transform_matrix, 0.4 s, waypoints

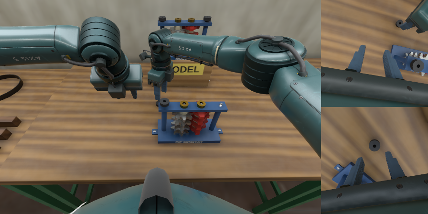R 580 -12 76, -1 0 -100, 88 -47 -1, 46. L 454 93 182, 42 0 -91, 0 -100 0, 38. Base. Camera 110 -1 481, 70 -1 -72, -2 -100 0
right matrix: 0.474 0.880 -0.010 0.580 0.880 -0.474 -0.004 -0.012 -0.008 -0.007 -1.000 0.076; gripper: 0.046
left matrix: 0.906 0.002 0.423 0.454 0.002 -1.000 0.000 0.093 0.423 0.000 -0.906 0.182; gripper: 0.038
base: 0.000 0.000 0.000

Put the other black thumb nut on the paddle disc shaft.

right matrix: 0.469 0.883 0.000 0.586 0.883 -0.469 0.000 -0.005 -0.001 0.000 -1.000 0.034
left matrix: 0.906 0.001 0.424 0.453 0.001 -1.000 0.000 0.092 0.424 0.001 -0.906 0.183
